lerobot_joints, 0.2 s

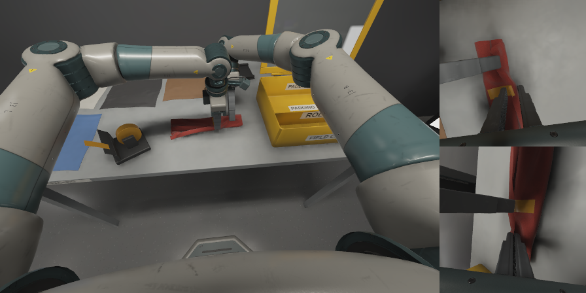R joints 91 8 -116 46 -48 105 -55, 621 -107 884, -64 0 -77, 77 -1 -64, 2. L joints 90 11 -95 96 -96 84 -5, 590 -43 891, 9 0 -100, -100 0 -9, 22. Torso joints 671. Base. Head -6 54. Camera 129 -8 1385, 58 -6 -82, -10 -100 0
{"right_j1.pos": 90.9, "right_j2.pos": 7.9, "right_j3.pos": -115.8, "right_j4.pos": 46.3, "right_j5.pos": -48.4, "right_j6.pos": 105.1, "right_j7.pos": -54.7, "right_grip.pos": 1, "left_j1.pos": 89.9, "left_j2.pos": 10.9, "left_j3.pos": -95.2, "left_j4.pos": 95.7, "left_j5.pos": -96.2, "left_j6.pos": 84.3, "left_j7.pos": -4.6, "left_grip.pos": 17, "t1.pos": 670.6, "forward.pos": 0.0, "left.pos": 0.0, "turn_left.pos": 0.0, "pan.pos": -5.7, "tilt.pos": 54.4}

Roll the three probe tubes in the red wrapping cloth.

{"right_j1.pos": 90.9, "right_j2.pos": 7.9, "right_j3.pos": -115.8, "right_j4.pos": 46.3, "right_j5.pos": -48.4, "right_j6.pos": 105.1, "right_j7.pos": -54.8, "right_grip.pos": 0, "left_j1.pos": 89.4, "left_j2.pos": 10.9, "left_j3.pos": -95.4, "left_j4.pos": 95.8, "left_j5.pos": -96.4, "left_j6.pos": 84.1, "left_j7.pos": -4.4, "left_grip.pos": 17, "t1.pos": 670.6, "forward.pos": 0.1, "left.pos": 0.0, "turn_left.pos": 0.0, "pan.pos": -5.7, "tilt.pos": 54.4}
